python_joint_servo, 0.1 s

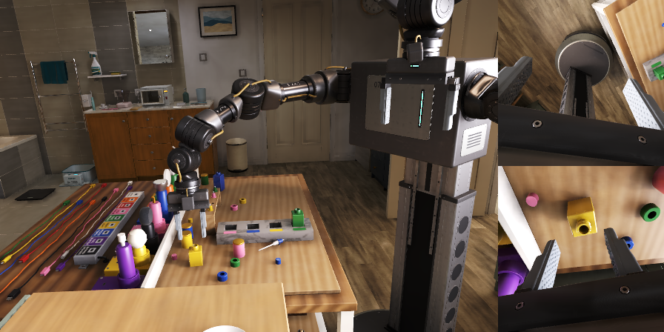R joints 92 11 -122 42 -58 29 -114, 707 -209 104, 8 18 -98, -90 44 1, 54. L joints 153 31 -118 126 -65 46 -164, 381 221 432, 0 0 -100, 23 -97 0, 110. Torso joints 763. Base. Camera 1038 647 580, -50 -81 -30, -84 54 -5
right.servo_j([1.599, 0.184, -2.128, 0.729, -1.009, 0.514, -1.986])
right.gripper.move(0.054)
left.servo_j([2.668, 0.548, -2.068, 2.207, -1.128, 0.806, -2.870])
left.gripper.move(0.110)
torso.move(0.763)
base.move(0.000, 0.000, 0.000)

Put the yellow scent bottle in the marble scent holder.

right.servo_j([1.595, 0.181, -2.129, 0.726, -1.003, 0.506, -1.984])
base.move(0.000, 0.000, -0.001)
